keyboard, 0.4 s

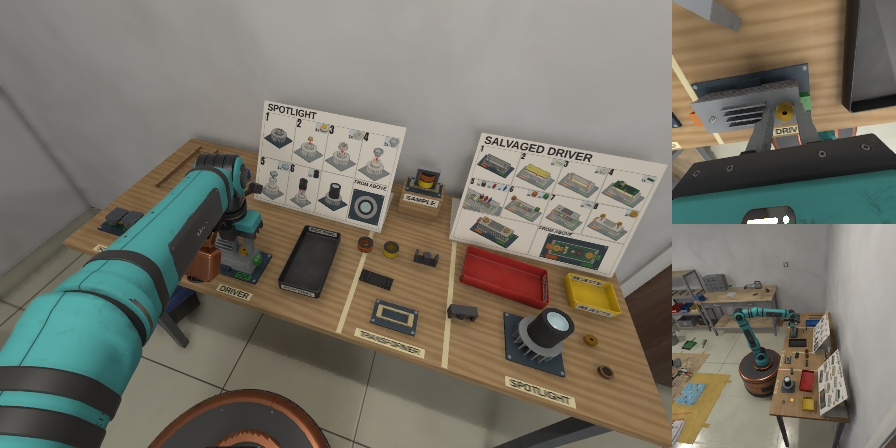R -216 599 479, 0 100 0, 97 0 -25, 30. Base. Camera 674, 2 73 69, 100 -2 0

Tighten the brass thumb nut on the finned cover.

> r1 x30
